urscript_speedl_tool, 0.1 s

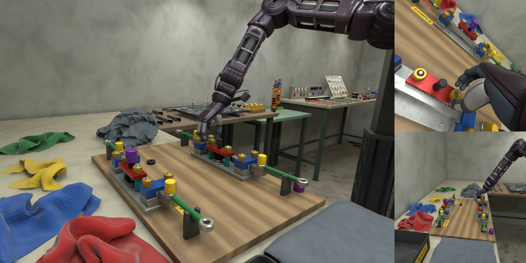R 52 219 762, 10 99 6, -87 12 -48, 26, tips 12 20 105, 19 58 105, 5 58 105, -8 34 54, -18 33 48. Base. Camera 319, 1 25 97, 100 -3 0

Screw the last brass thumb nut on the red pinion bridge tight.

speedl(in_tool([0.003, 0.008, 0.005, 0.03, -0.11, -0.47]), a=5)
rq_move(174)
set_thumb([0.000, 0.000, 0.000])
set_index([0.000, 0.000, 0.000])
set_middle([0.000, 0.000, 0.000])
set_ring([0.000, 0.000, 0.000])
set_little([0.000, 0.000, 0.000])
set_base([0.000, 0.000, 0.00])
